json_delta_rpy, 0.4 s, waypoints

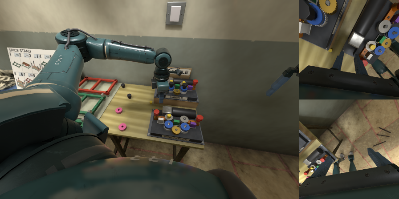R 546 -194 263, 0 0 -100, 0 -100 0, 110. L 439 223 122, 2 -3 -100, -76 -65 0, 32. Base. Camera 96 48 479, 59 42 -69, 58 -81 0

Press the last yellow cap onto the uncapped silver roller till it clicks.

{"right": {"position": {"x": 0.1, "y": -0.2, "z": -0.4}}, "left": {"position": {"x": 32.9, "y": 72.6, "z": -36.4}, "rotation": {"roll": -0.9, "pitch": -1.2, "yaw": 0.0}}}
